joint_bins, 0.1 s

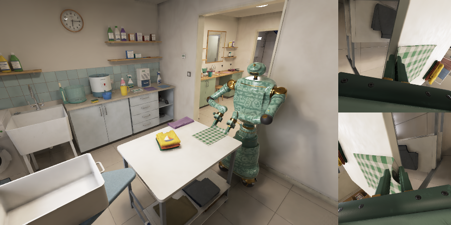R joints 33 45 -68 125 28 -94 12, 432 -179 828, 67 -1 -74, -74 -1 -67, 20. L joints 64 10 -103 103 46 -109 49, 439 -18 817, 67 -1 -74, 74 1 67, 3. Torso joints 330. Base. Camera 1729 707 1637, -56 -73 -40, -79 62 -2

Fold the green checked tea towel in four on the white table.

127 128 127 128 126 129 128 30 128 128 128 128 128 128 128 3 128 128 128 128
